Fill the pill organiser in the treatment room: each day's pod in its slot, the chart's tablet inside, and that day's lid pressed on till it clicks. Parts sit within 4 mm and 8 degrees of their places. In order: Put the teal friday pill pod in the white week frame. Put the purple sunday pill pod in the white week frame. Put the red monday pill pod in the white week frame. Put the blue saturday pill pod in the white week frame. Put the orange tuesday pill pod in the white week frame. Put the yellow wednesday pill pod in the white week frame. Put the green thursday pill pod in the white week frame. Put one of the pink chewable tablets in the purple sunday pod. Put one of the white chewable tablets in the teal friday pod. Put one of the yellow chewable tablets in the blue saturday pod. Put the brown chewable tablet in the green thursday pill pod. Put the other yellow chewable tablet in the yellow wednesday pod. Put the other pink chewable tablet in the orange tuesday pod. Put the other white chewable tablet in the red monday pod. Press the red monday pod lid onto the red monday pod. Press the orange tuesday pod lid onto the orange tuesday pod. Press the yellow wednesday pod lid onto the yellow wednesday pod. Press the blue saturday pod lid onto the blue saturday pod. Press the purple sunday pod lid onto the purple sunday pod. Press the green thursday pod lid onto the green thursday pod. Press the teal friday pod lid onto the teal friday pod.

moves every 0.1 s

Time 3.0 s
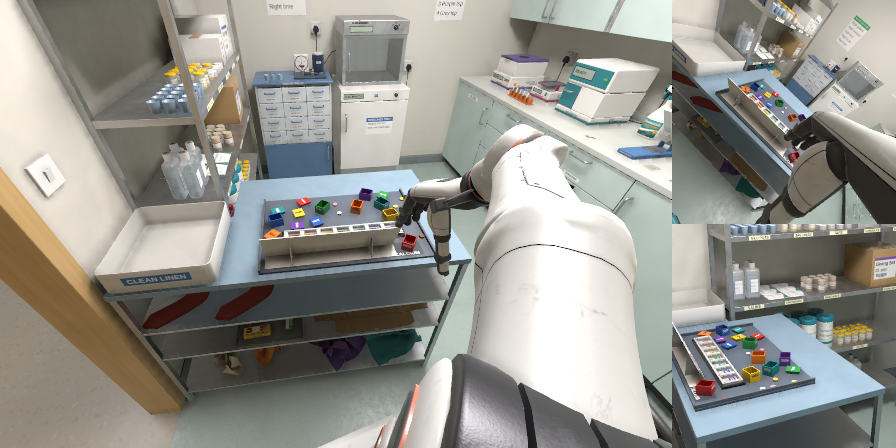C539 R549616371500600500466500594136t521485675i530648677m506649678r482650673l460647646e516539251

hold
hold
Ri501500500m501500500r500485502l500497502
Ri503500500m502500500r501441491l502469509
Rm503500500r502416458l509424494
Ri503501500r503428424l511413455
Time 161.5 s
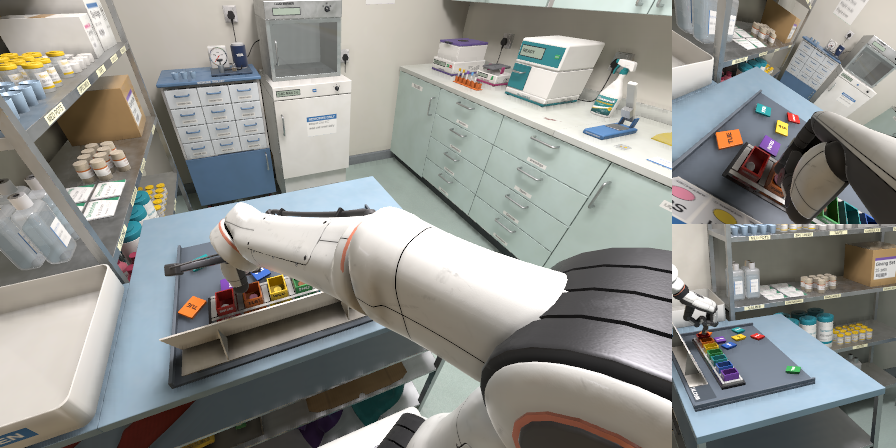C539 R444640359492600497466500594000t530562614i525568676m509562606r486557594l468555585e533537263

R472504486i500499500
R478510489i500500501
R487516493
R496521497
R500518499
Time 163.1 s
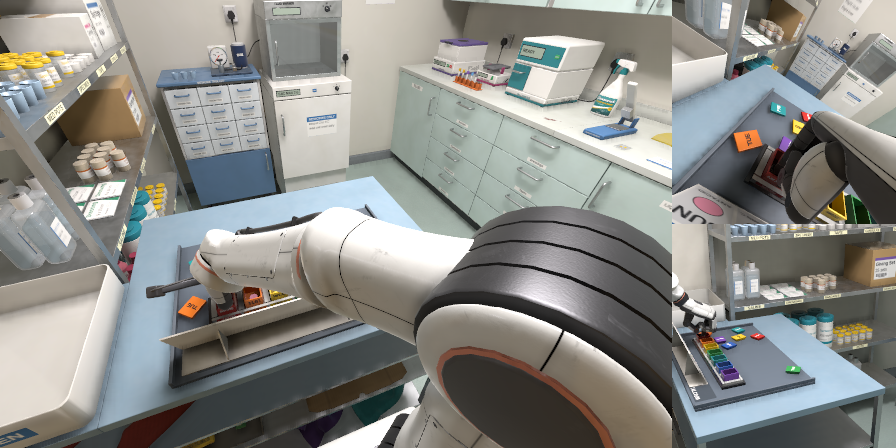C539 R437650357492600497466500594000t530562614i524568677m509562606r486557594l468555585e526537271

R504477501
R512467508i499500500
R521464516500500499500i500497499
R531466523501500498500
R537471527501500497500
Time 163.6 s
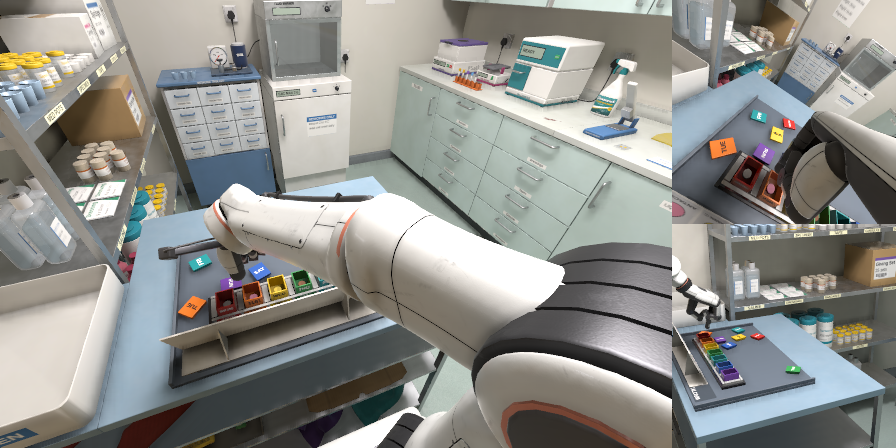C539 R447633365494600498466500594000t530562614i524568677m509562606r486557594l468555585e532537264

R540474529i500499500
R540476530501500498500
R541476530501500497500
R541477530501501497500
R539479529501501497500
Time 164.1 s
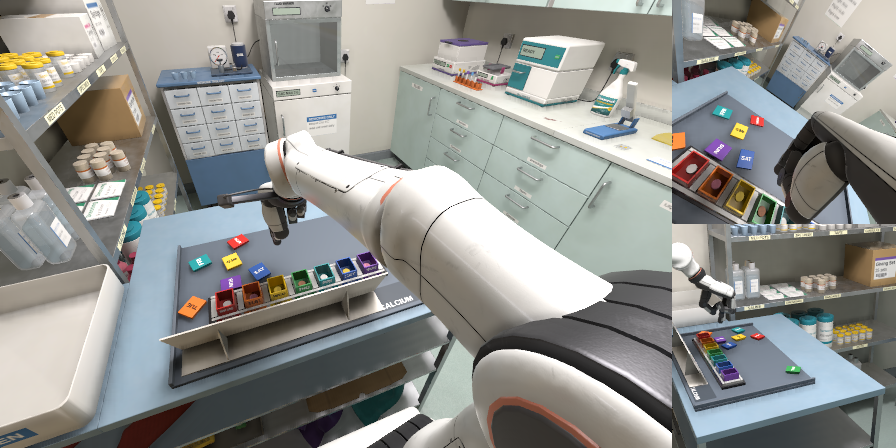C539 R469620382497600499466500594000t530562614i525566676m509562606r486557594l468555585e531537261

R538479527501500497500
R531483522501500497500
R523487517
R512494509501500498500
hold
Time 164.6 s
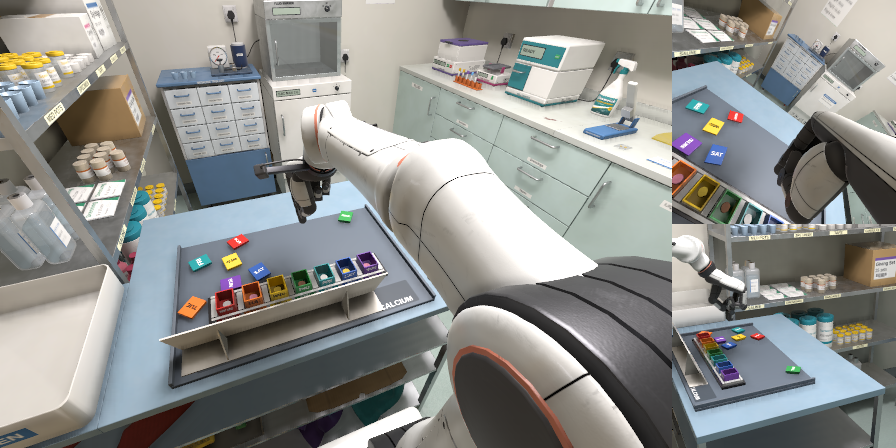C539 R482613391500600500466500594000t530562614i525566676m509562606r486557594l468555585e529537263

hold
hold
R494507497500500500500
R488516494500500501500
R481526490499500502500
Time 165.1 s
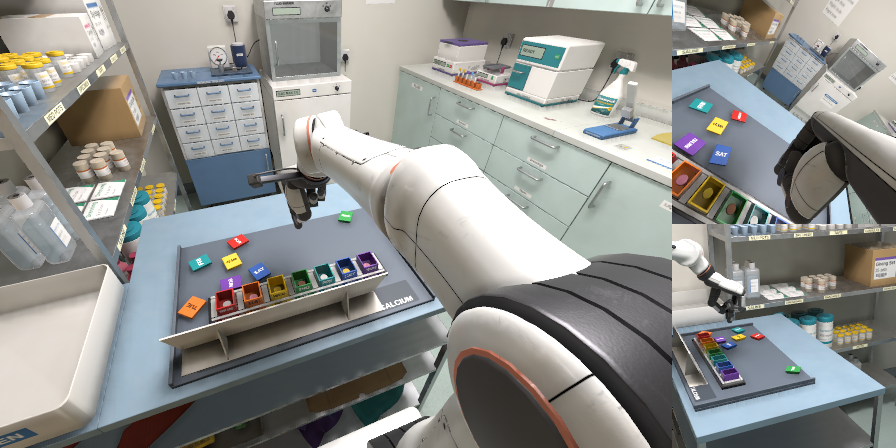C539 R478618389499600499466500594000t530562614i525566676m509562606r486557594l468555585e529537263

R476531488499500503500
R473535487499500503500
R473536486499500503500
R473536486499500503500
R475532488500500503500
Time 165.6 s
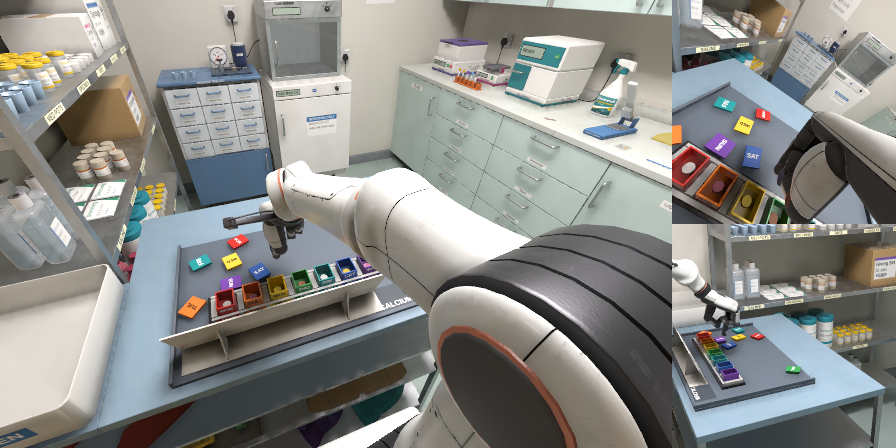C539 R463637382495600497466501594000t530562614i525566676m509562606r486557594l468555585e528537268

R480526490500500503500
R486519492500500503500
R493511495
hold
R500499500
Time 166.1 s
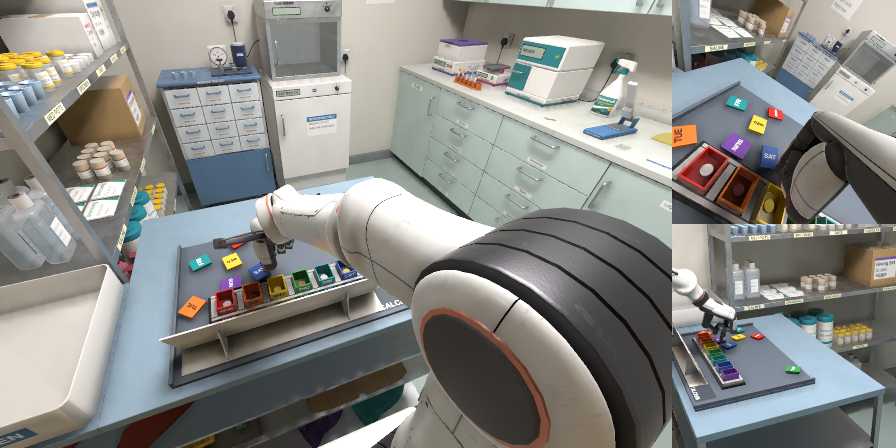C539 R457645379492600497466500594000t530562614i525566676m509562606r486557594l468555585e526537271

hold
hold
hold
R501509500
R501518500
R501520499
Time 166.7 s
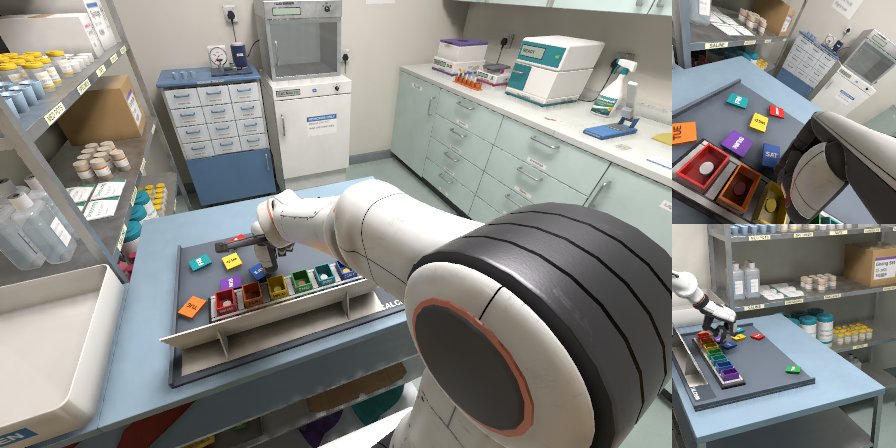C539 R457647379492600497466500594000t530562614i525566676m509562606r486557594l468555585e525537273

R500514500
R498507502
R496502504
R494499505
R495499505
